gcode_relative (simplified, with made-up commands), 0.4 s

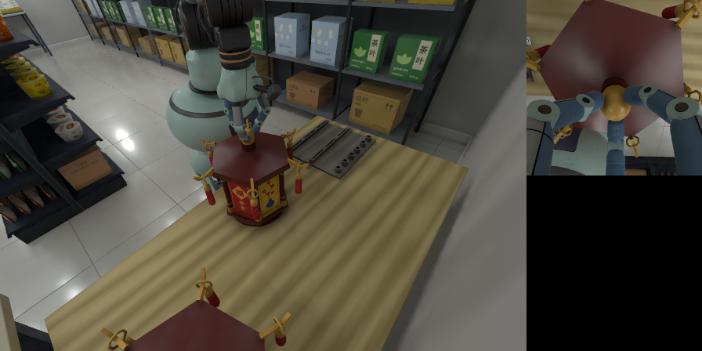R 260 -172 255, 0 0 -100, -56 -83 0, 25, tips 0 -20 146, 21 7 147, -15 11 146. Base. Camera 592 -515 562, -47 55 -69, 80 59 -8

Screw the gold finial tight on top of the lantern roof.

G91 G1 X0.0 Y0.0 Z0.0 A0.0 B0.0 C0.0 S39.3
M100 (thumb) 0.0 -14.9 1.8
M100 (index) 14.5 11.2 2.9
M100 (middle) -15.0 5.7 3.1
